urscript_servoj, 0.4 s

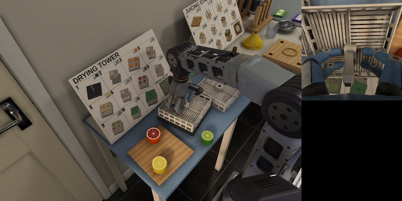R joints 11 -4 112 -1 71 -110, 678 -79 855, 1 -1 -100, -16 99 -1, 42, tips 18 -29 131, 18 29 131, -18 28 130, -18 -29 131. Torso joints 79. Camera 301 393 1538, 52 -44 -73, -71 -70 -9
servoj([0.2001, -0.0648, 1.9504, -0.0114, 1.2429, -1.9241])
rq_move(169)
set_thumb([0.018, -0.029, 0.131])
set_index([0.018, 0.029, 0.131])
set_middle([-0.018, 0.028, 0.130])
set_ring([-0.018, -0.029, 0.131])
set_torso([0.079])

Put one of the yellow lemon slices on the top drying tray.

servoj([0.1955, -0.0860, 1.8259, -0.0110, 1.3882, -1.9211])
rq_move(162)
set_thumb([0.018, -0.031, 0.131])
set_index([0.018, 0.030, 0.131])
set_middle([-0.018, 0.031, 0.130])
set_ring([-0.018, -0.031, 0.130])
